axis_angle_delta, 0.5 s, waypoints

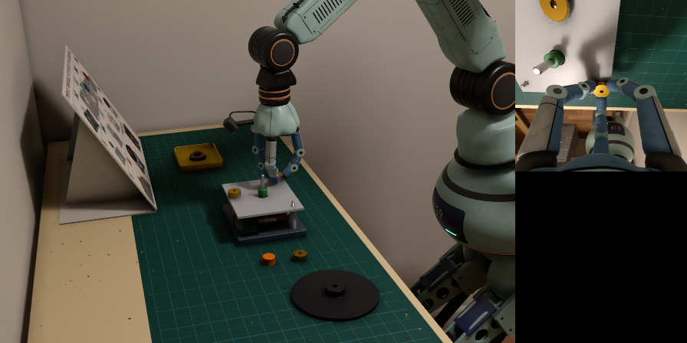R 464 91 75, -1 -1 -100, -46 -89 1, 19, tips 0 -17 146, 16 9 146, -15 9 146. Base. Camera 779 1306 621, -20 -90 -40, -97 23 -3

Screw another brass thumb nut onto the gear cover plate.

position: 0.0 0.0 0.1; rotation: 0.00 0.00 -1.00 36.6; gripper: 2.8; thumb: 0.0 -0.5 0.0; index: 0.4 0.2 0.0; middle: -0.4 0.2 0.0
base: 0.0 0.0 0.0
